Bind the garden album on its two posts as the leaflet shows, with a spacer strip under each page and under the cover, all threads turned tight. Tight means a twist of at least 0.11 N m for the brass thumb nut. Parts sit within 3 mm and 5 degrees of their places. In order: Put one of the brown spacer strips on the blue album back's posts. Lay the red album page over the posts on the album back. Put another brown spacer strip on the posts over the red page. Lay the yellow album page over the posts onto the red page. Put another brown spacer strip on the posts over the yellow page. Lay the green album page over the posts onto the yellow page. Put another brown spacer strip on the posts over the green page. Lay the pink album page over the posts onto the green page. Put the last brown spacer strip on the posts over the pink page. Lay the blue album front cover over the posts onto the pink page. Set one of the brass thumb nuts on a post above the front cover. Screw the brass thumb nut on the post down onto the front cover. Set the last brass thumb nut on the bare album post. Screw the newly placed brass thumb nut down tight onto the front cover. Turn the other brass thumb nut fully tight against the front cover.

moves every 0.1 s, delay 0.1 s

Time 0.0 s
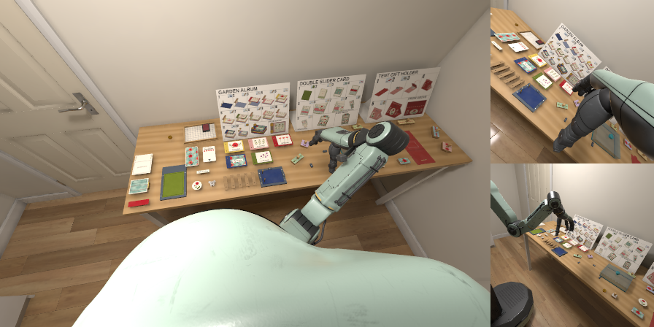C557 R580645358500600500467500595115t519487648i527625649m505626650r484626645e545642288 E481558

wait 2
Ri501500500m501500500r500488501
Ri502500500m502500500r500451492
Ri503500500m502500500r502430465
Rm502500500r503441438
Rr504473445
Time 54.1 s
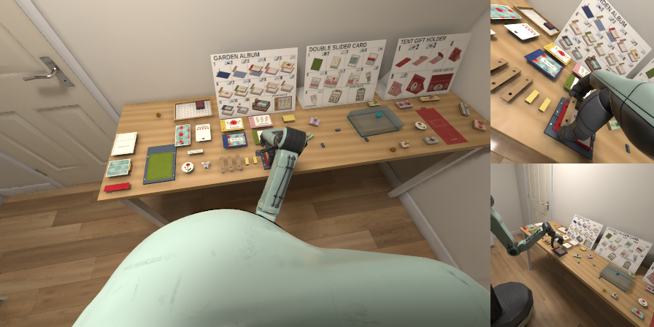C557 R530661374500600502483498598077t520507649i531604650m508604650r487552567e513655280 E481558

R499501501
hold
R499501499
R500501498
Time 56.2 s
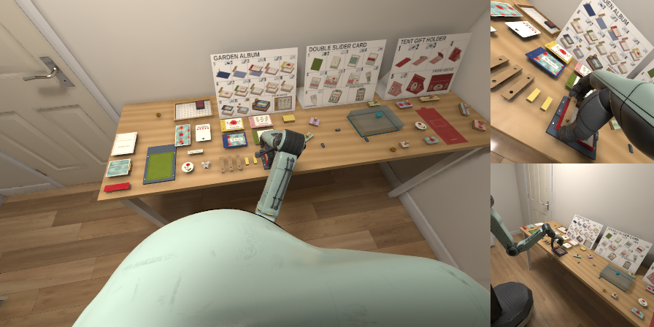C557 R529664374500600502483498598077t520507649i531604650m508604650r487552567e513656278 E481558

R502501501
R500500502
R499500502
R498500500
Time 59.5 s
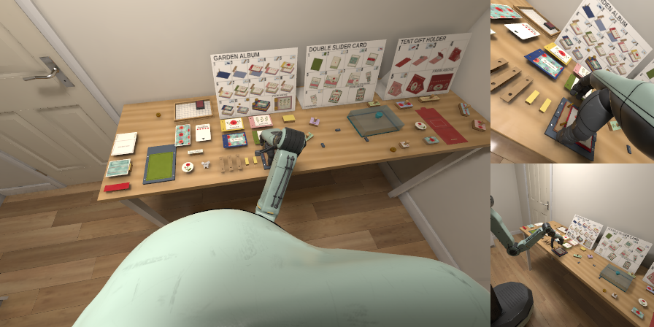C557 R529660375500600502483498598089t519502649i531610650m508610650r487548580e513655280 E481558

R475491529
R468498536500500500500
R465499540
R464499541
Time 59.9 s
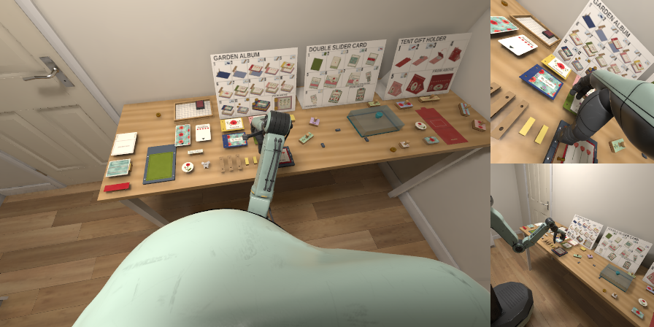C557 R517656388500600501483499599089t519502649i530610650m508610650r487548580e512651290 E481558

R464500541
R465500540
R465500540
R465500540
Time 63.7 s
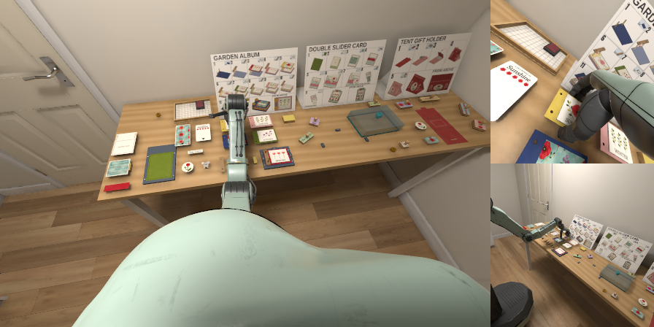C557 R486669425499600502484498599078t519507648i531604650m508604650r487549572e499638313 E481558

R499491500t501507500m500497500r500501499
R501481498
R505472495
R513472488
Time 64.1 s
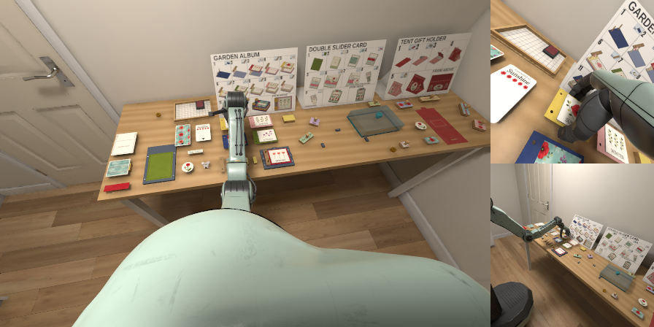C557 R486665425499600502484498599078t520507648i531604650m508605650r487550571e499638313 E481558

R524480478499500500500
R532490471
R537496467
R538500464
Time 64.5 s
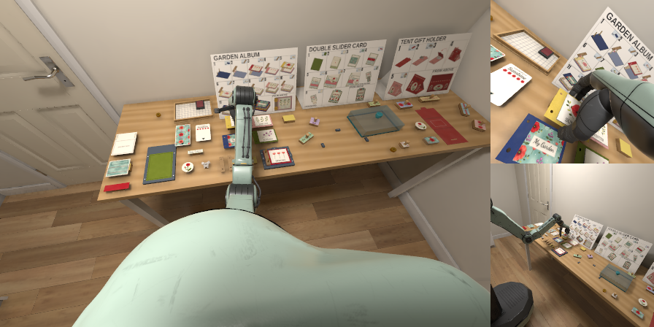C557 R496656416499600503484497599078t520507648i531604650m508605650r487550571e503640310 E481558

R539501464
R539501464
R539501464
R539501464499500499500
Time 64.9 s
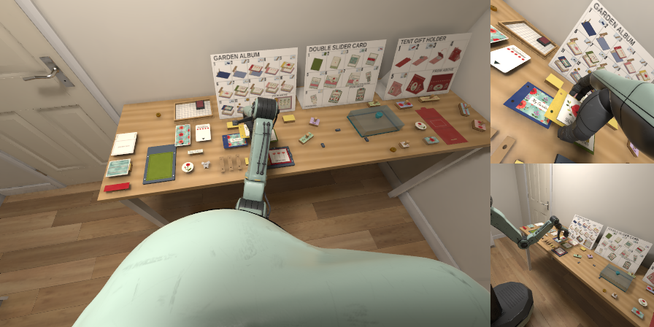C557 R513655400499600503484497599078t520507648i531604650m508605650r487550571e510647299 E481558

R539501464
R538501466
R535502468
R528505474
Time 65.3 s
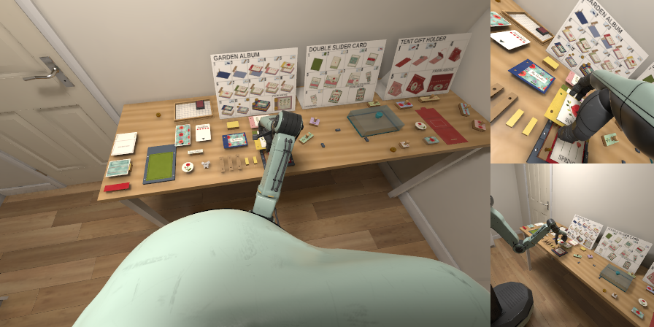C557 R530655385500600503484497599078t520507648i531604650m508605650r487550571e516651290 E481558

R520510482
R512512489
R505512495
R501508499
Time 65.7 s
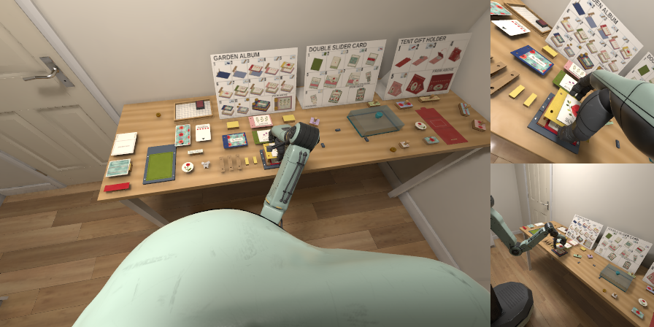C557 R539659376500600502484498599078t520507648i531604650m508605650r487550571e518653283 E481558

hold
hold
hold
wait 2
R500502500500501500500
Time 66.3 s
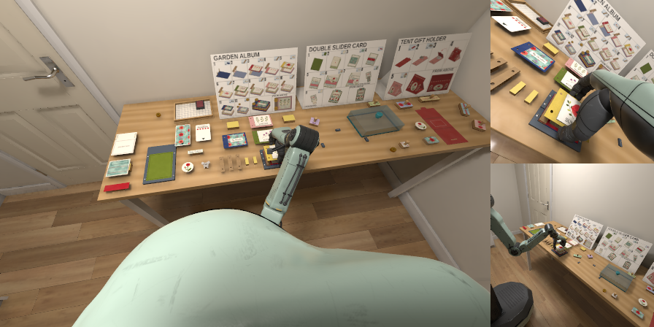C557 R539661375500600502484498599078t520507648i531604650m508605650r487550571e518654282 E481558

R500503501
R500504500
R500503500
R500502501
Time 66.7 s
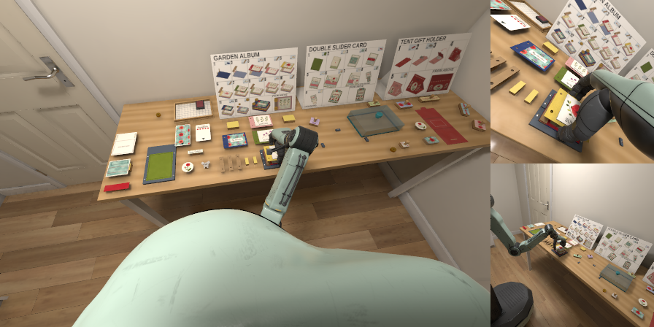C557 R539663376500600502485498599078t520507648i531604650m508605650r487550571e517654282 E481558

hold
R499501500
R498501499
R500501498
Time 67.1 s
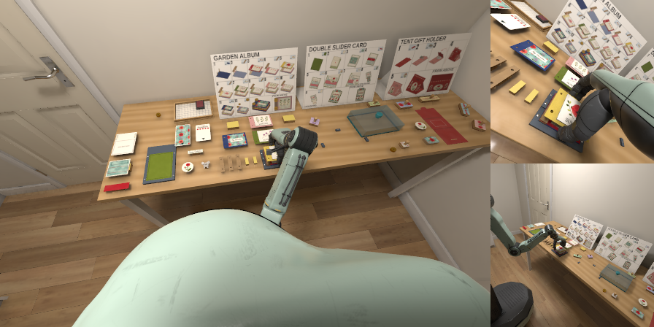C557 R539663376500600502485498599078t520507648i531604650m508605650r487550571e517654282 E481558

R502500498
R502500500
R502500502
R500500502
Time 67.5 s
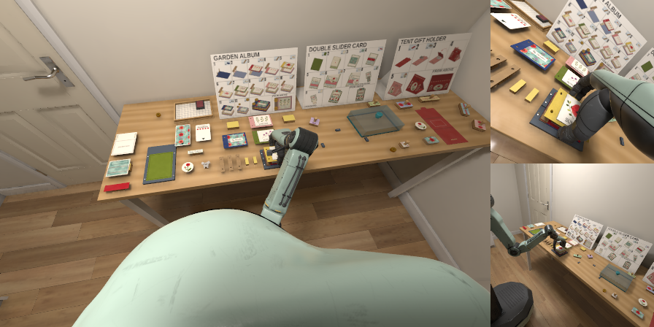C557 R540663375500600502485498599078t520507648i531604650m508605650r487550571e517654281 E481558

R498501501
hold
R500501499
hold
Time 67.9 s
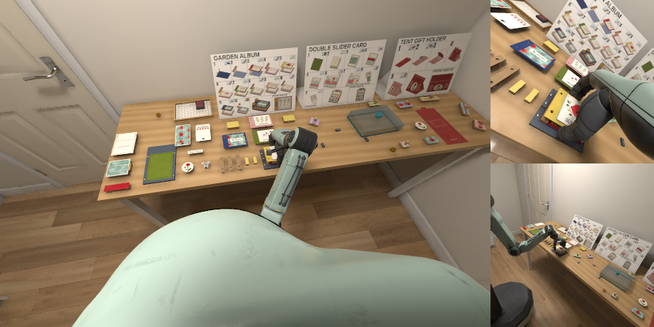C557 R539664376500600502485498599078t520507648i531604650m508605650r487550571e517654281 E481558

hold
hold
R500502500
R500504500
R499503500
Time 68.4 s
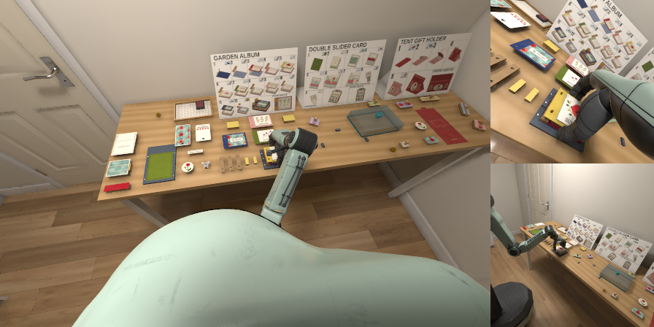C557 R539664376500600502485498599078t520507648i531604650m508605650r487550571e517654281 E481558

R498501499
R499501499
R501501499
R502500500
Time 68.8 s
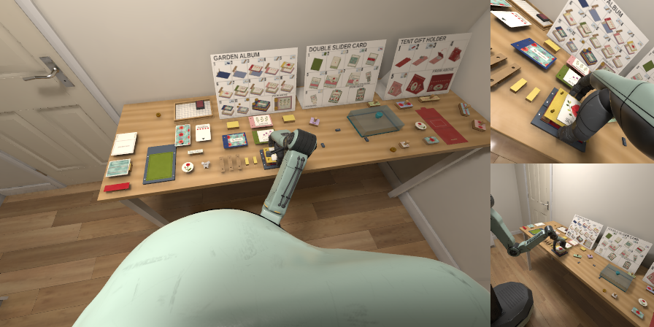C557 R539665375500600502485498599078t520507648i531604650m508605650r487550571e516655280 E481558

R502500501
R500501502
R499501502
R498500500
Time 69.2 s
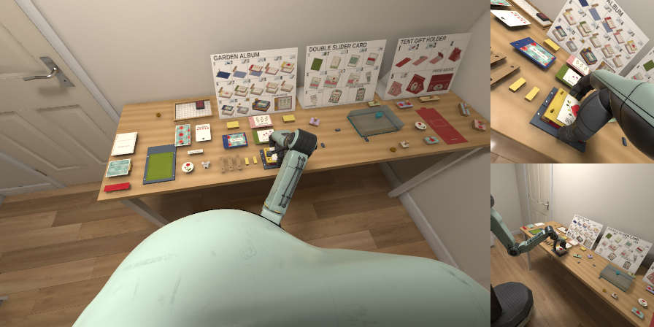C557 R539666376500600502485498599078t520507648i531604650m508605650r487550571e517654281 E481558

R498500499
R499500498
R501501499
R501503500
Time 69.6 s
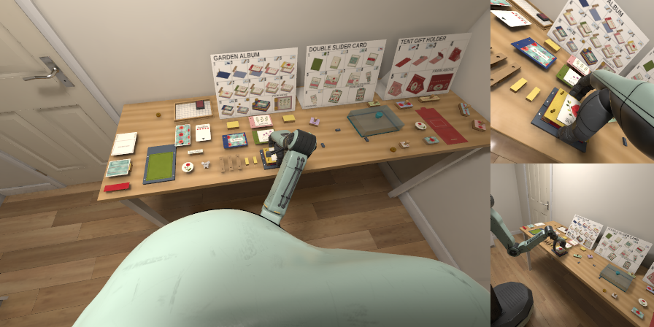C557 R539666375500600502485498599078t520507648i531604650m508605650r487550571e516655280 E481558

R501504500
R500504500
R500503500
R500502500
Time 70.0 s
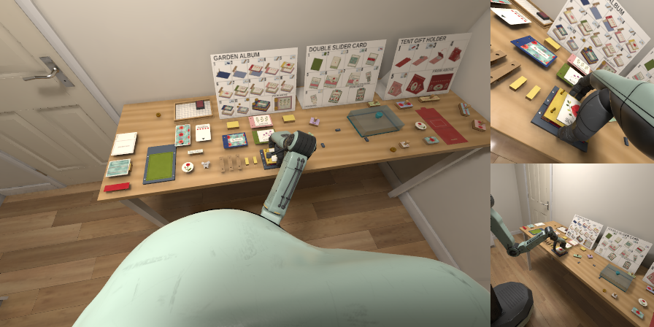C557 R539667376500600502485498599078t520507648i531604650m508605650r487550571e516655280 E481558

Rt500505500i499497500m500498500
Rt500502500i500499500m500499500
Rt500499500i500501500m500501500
hold
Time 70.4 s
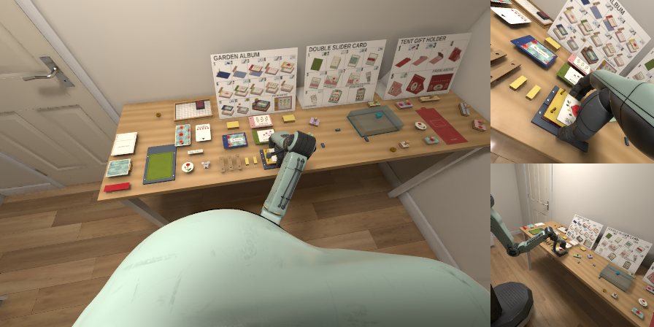C557 R539668376500600502485498599079t520506648i531604650m508605650r487550571e516655279 E481558

Rt500499500i500501500m500501500
Rt500499500i500501500m500502500
Rt500497500i500503500m500504500
Rt500496500i500505500m500506500r500499503
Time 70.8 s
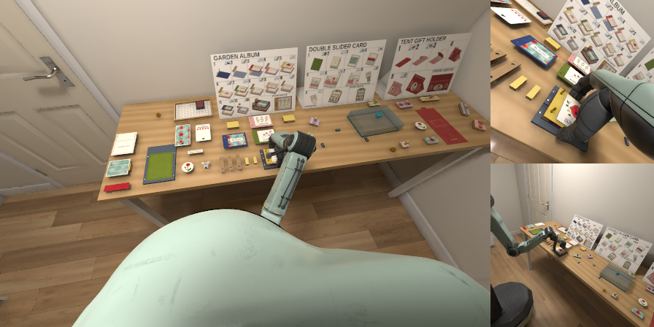C557 R539668376500600502485498599082t519505648i531606650m508606650r487550571e516655279 E481558

Rm500506500r500499506
Rt500499500i500502500m500505500r500499506
Rm500500501r500499505
Rm500498500r500499503
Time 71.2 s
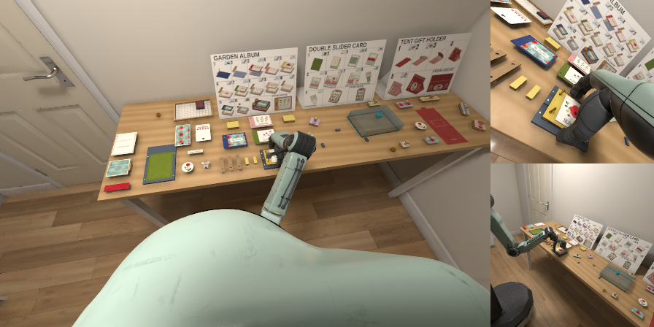C557 R539668376500600502485498599091t519502648i531610650m508613650r487549577e516655279 E481558

hold
Rr500500501
Rr500500501
R500499500
R500493500
R499485500
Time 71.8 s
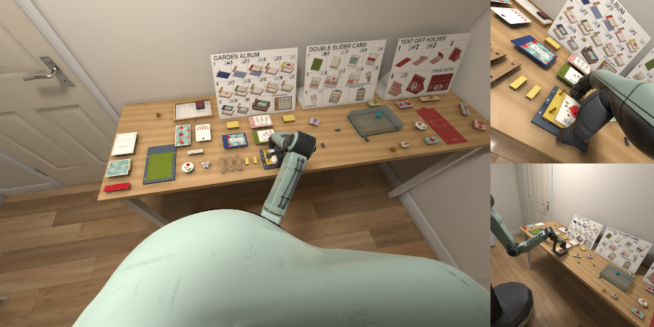C557 R539668376500600502485498599089t519502648i531610650m508611650r487548579e516655279 E481558

R496477499
R490474498
R476481496
R462492494
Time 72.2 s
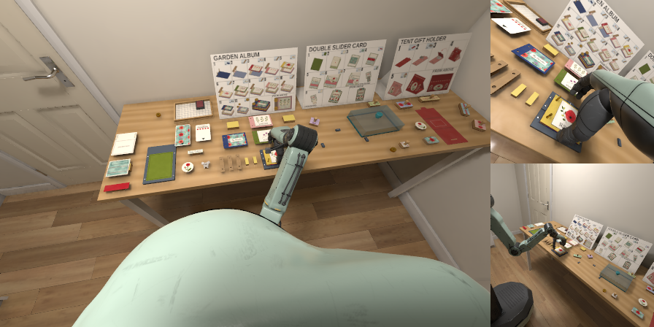C557 R537659375500600502485498599089t519502648i531610650m508611650r487548580e517654283 E481558

R453498492500499500500
R450499492
R450500492
R453501492
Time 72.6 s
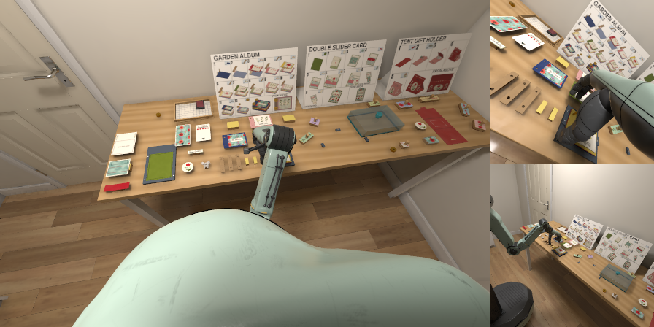C557 R518656372501600502484498599089t519502648i531610650m508611650r487548580e509656279 E481558

R460503493
R469505495
R481506497500499501500
R491507498
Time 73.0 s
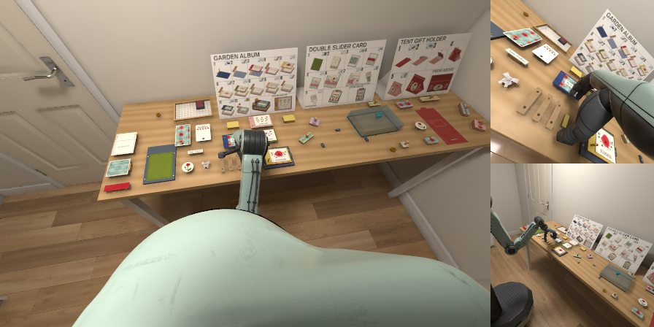C557 R500658369501600502484498599089t519502648i531610650m508611650r487548580e503658275 E481558

R497505499
hold
hold
hold
hold
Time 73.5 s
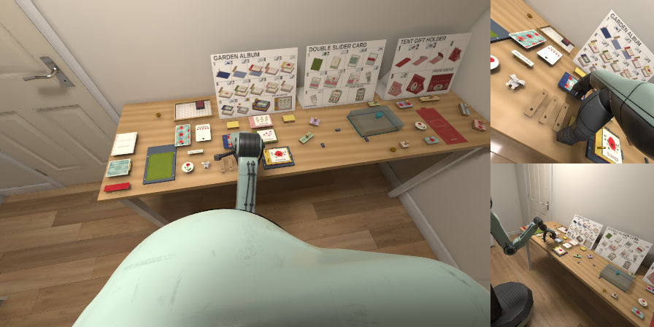C557 R497659369500600502483498599089t519502648i531610650m508611650r487548580e502658273 E481558

R500507500
R500515500500501500500
R500520500
R500521500
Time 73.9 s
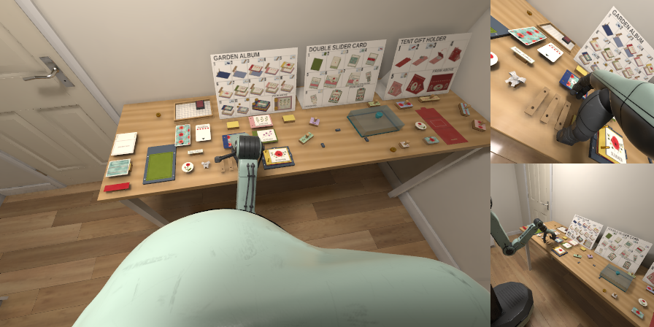C557 R497664369500600502484498599089t519502648i531610650m508611650r487548580e502659271 E481558

R500517500
R500511500
hold
hold
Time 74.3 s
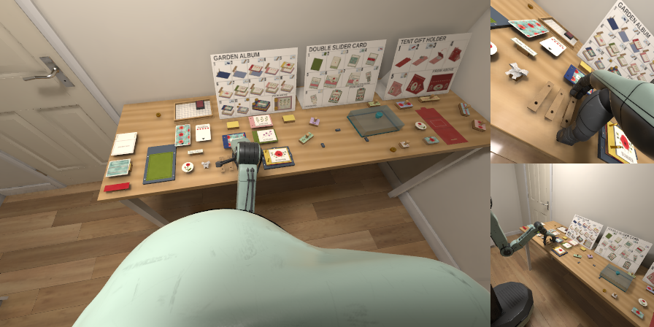C557 R497670369500600502484498599089t519502648i531610650m508611650r487548580e502659266 E481558

hold
Rt500505500i500495500m500496500
Rt500507500i500492500m500493500
Rt500507500i500494500m500490500
Rt500506500i500494500m500495500
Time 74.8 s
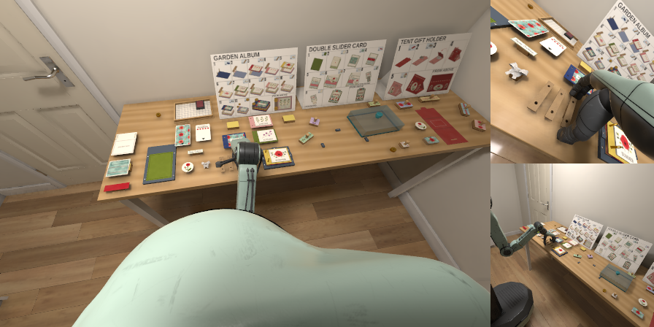C557 R497670369500600502484498599082t520506648i531606650m508607650r487548580e502659266 E481558

Rt500503500i500498500m500501500
Rt500507501i500497501m500499500r500500499
Rt500510501i499496501m500497500r500500496
Ri499495500
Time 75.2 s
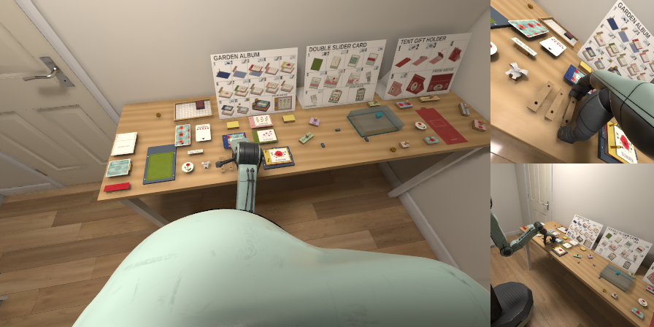C557 R497670369500600502484498599079t519507648i531604650m508605650r487548579e502659266 E481558

Rr500500496
Rr500500497
Rr500500497
Rt501508500r500501497
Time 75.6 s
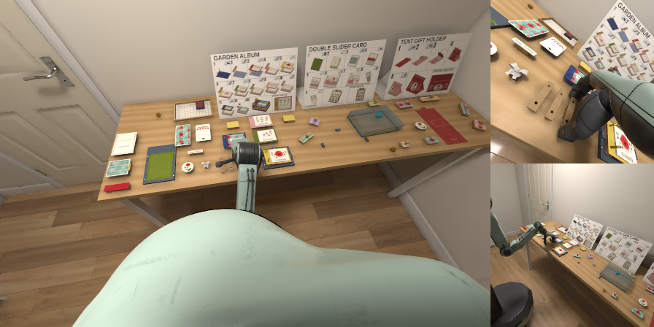C557 R497670369500600502484498599077t519508649i531604650m508605650r487548574e502659266 E481558

hold
Rr500501497
hold
R500497500r500501497
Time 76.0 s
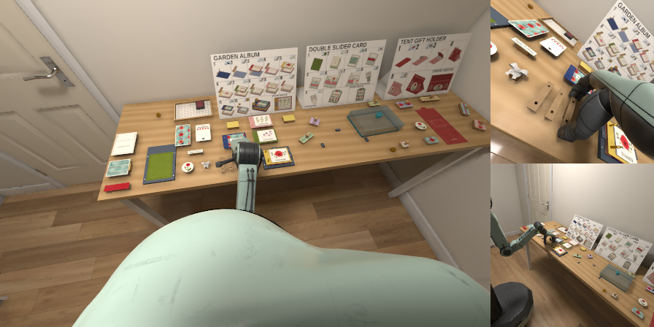C557 R497670369500600502484498599078t520508649i531604650m508605650r487549571e502659266 E481558

R500492500
R502484500
R504474501r500502499
R512472502
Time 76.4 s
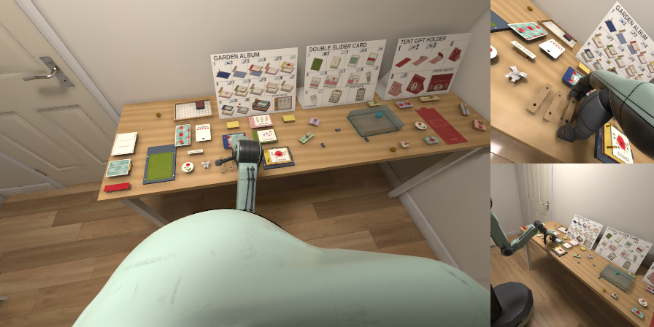C557 R498666369500600502484498599078t520508649i531604650m508605650r487550568e502659268 E481558

R524476504
R536485506
R544493507
R545499507
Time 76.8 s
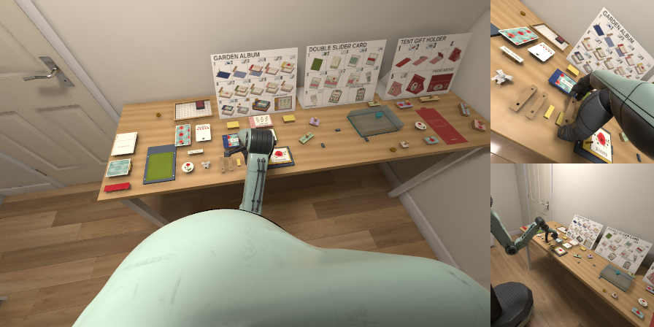C557 R508656370500600502484498599078t520508649i531604650m508605650r487552567e506657277 E481558

R542501507
R534503506
R525507504
R514510502
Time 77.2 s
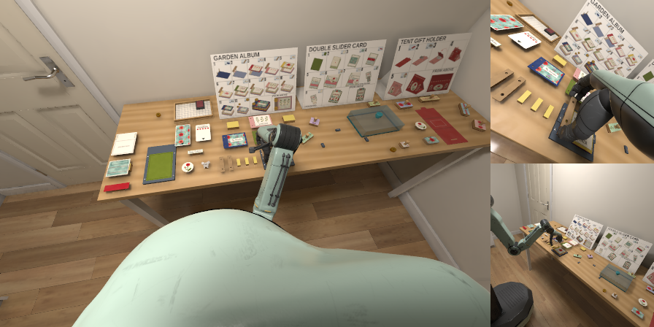C557 R526656373499600502484498599078t520508649i531604650m508605650r487552567e513655281 E481558

R505509501
R500506500
hold
hold
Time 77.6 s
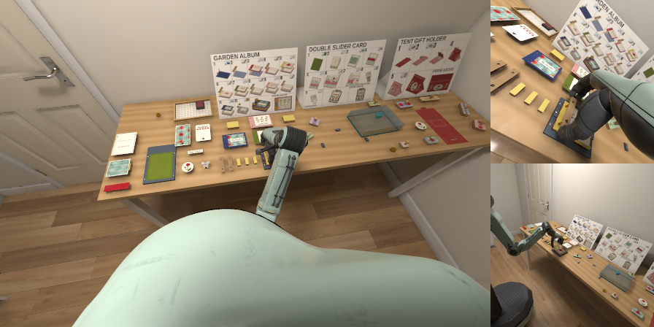C557 R530660374500600502484498599078t520508649i531604650m508605650r487552567e514655280 E481558

R500500500
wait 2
R500501500
R500502500
R500503500
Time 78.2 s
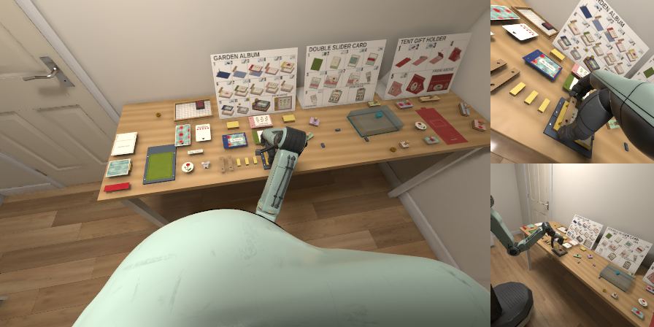C557 R530661374500600502484498599078t520508649i531604650m508605650r487552567e513655280 E481558

R500503500
R499502501
R499501501
R499501500
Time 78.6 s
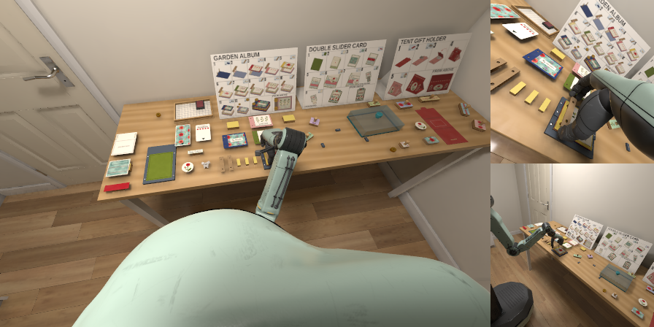C557 R530662374500600502484498599078t520508649i531604650m508605650r487552567e513655279 E481558

R499501499t499508500
R500500498
R502500498
R502501500
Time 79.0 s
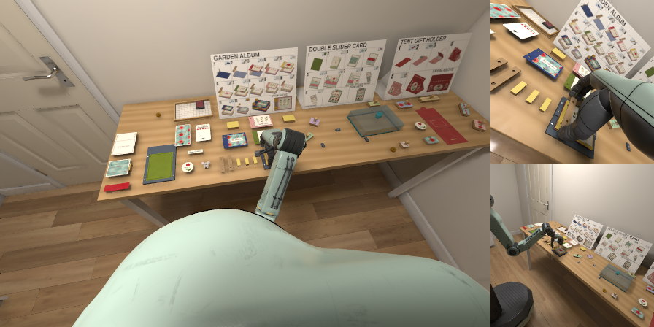C557 R530662374500600502484498599077t519508649i531604650m508605650r487552567e513656279 E481558

R501501501
R500500502
R499500502
R499501500
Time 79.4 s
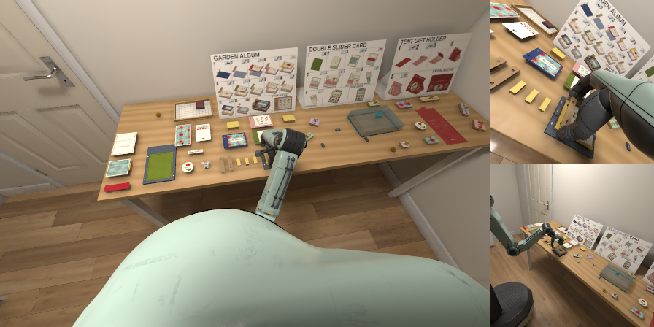C557 R530662374500600502484498599078t519508649i531604650m508605650r487552567e513655279 E481558

R500501499
hold
Rt501508500
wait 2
R500501500
R500503500
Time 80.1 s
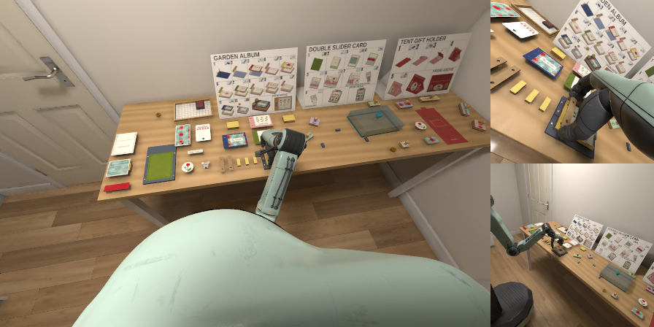C557 R530663374500600502484498599078t519508649i531604650m508605650r487552567e513656279 E481558

R499503500
R498502499
R499501498
R502500498
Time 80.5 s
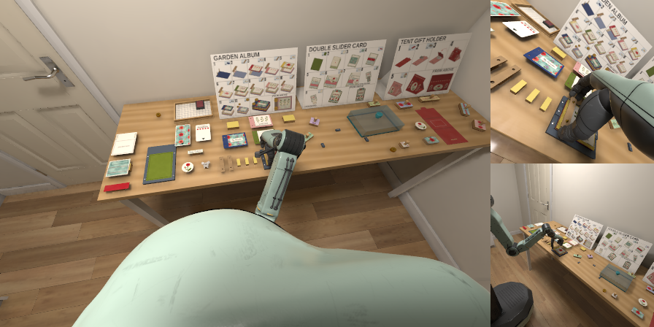C557 R529664374500600502484498599078t519508649i531604650m508605650r487552567e513656278 E481558

R503500500
R502501502
R500501502
R498500502
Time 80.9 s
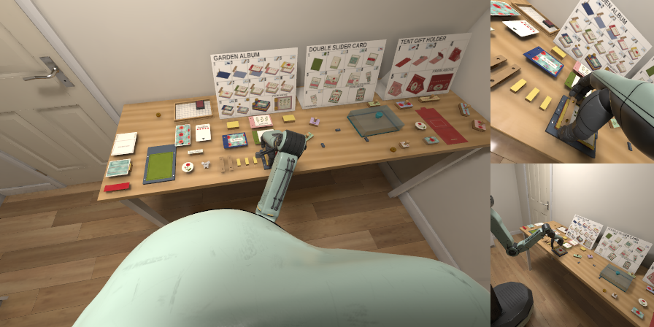C557 R530664374500600502484498599078t520508649i531604650m508604650r487552567e513656278 E481558

R498500500
R498501499
R500501498
hold
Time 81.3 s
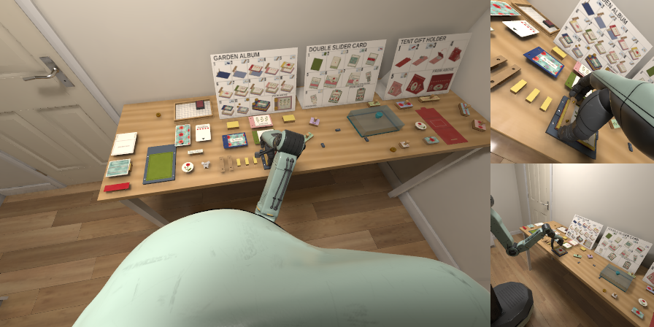C557 R529664374500600502484498599078t519507649i531604650m508604650r487552567e512656278 E481558

R501503499
R501507500
R500508501
R500506501
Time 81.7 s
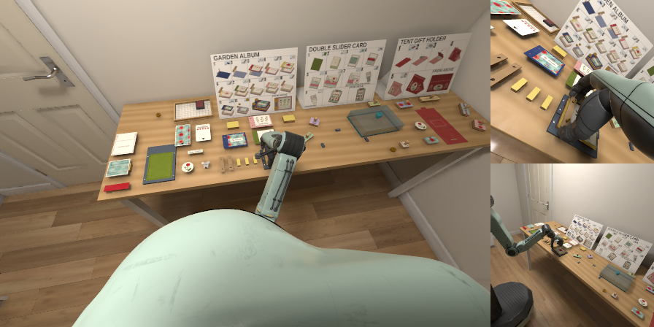C557 R530666374500600502484498599078t519507649i531604650m508604650r487552567e512656277 E481558

hold
Rt501506500i500497500
R500500500t500502500i500499500m500499500
Rt500499500i500501500m500501500
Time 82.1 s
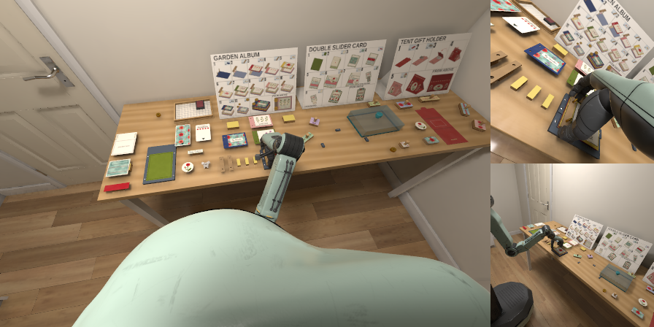C557 R530667374500600502484498599078t520507649i531604650m508604650r487552567e512656276 E481558

hold
Rt500499500i500501500m500501500
Rt500499500i500501500m500501500
Rt500497500i500503500m500503500
Rt500496500i500504500m500504500
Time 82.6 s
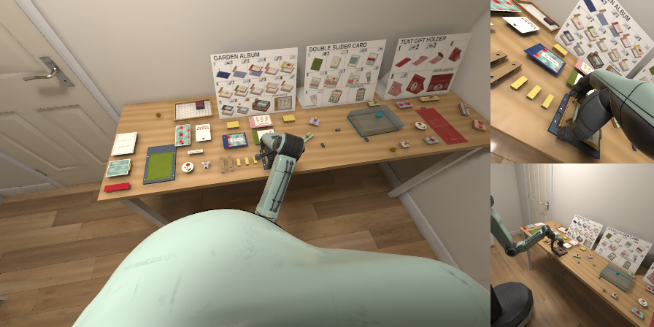C557 R530667374500600502484498599082t519505649i531606650m508606650r487552567e512656276 E481558

Rt500497500i500504500r500498503
Rm500502500r500497507
Rr500497508
Rr500498507
